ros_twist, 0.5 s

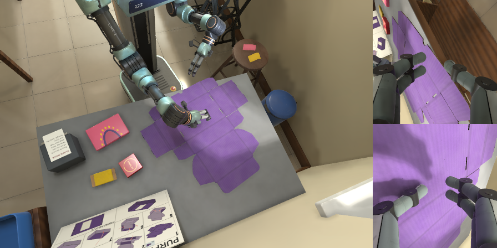R 607 -33 28, 12 63 -77, 9 76 64, 27, tips 0 -20 143, 12 24 146, -12 24 146. L 377 63 51, 38 -69 -62, -29 55 -78, 27, tips 0 23 146, 12 -21 147, -12 -21 147. Base. Camera 789 -350 895, -22 26 -94, 54 84 11

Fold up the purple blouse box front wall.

right_twist: {linear: {x: -0.020, y: 0.029, z: 0.001}, angular: {x: 0.00, y: 0.00, z: 0.00}}
right_gripper: {position: 0.050}
right_thumb: {thumb_x: 0.000, thumb_y: -0.008, thumb_z: 0.000}
right_index: {index_x: 0.000, index_y: 0.000, index_z: 0.000}
right_middle: {middle_x: 0.000, middle_y: 0.000, middle_z: 0.000}
left_twist: {linear: {x: -0.001, y: 0.001, z: 0.000}, angular: {x: 0.00, y: 0.00, z: 0.00}}
left_gripper: {position: 0.027}
left_thumb: {thumb_x: 0.000, thumb_y: 0.000, thumb_z: 0.000}
left_index: {index_x: 0.000, index_y: 0.000, index_z: 0.000}
left_middle: {middle_x: 0.000, middle_y: 0.000, middle_z: 0.000}
cmd_vel: {linear: {x: 0.000, y: 0.000}, angular: {z: 0.000}}
